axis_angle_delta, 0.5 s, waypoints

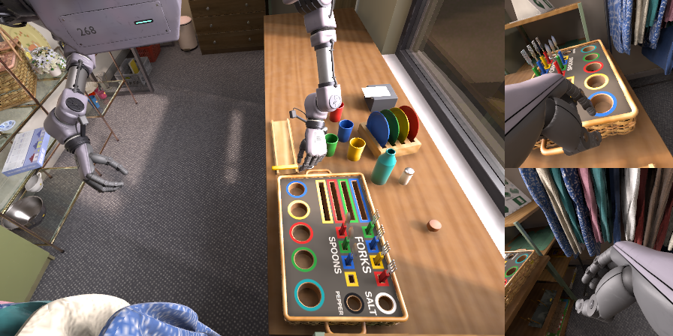R 177 -155 273, 9 72 -69, 96 -25 -14, 26, tips 15 26 125, 22 67 125, 5 67 125, -13 68 122, -33 68 109. L 119 420 115, 4 -36 -93, -100 -5 -3, 14, tips 14 -26 124, 22 -67 126, 5 -44 74, -11 -40 66, -27 -38 60. Base. Camera 714 217 851, -64 3 -77, 15 98 -9

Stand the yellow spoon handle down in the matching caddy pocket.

right position: 0.0 0.0 0.0; gripper: 2.6; thumb: 0.0 0.0 0.0; index: 0.0 0.0 0.0; middle: 0.0 0.0 0.0; ring: 0.0 0.0 0.0; little: 0.0 0.0 0.0
left position: -7.1 -0.8 -5.0; rotation: -0.84 0.48 0.26 13.4; gripper: 1.3; thumb: 0.0 0.0 0.0; index: 0.0 0.0 0.0; middle: 0.0 0.0 0.0; ring: 0.0 0.0 0.0; little: 0.0 0.0 0.0
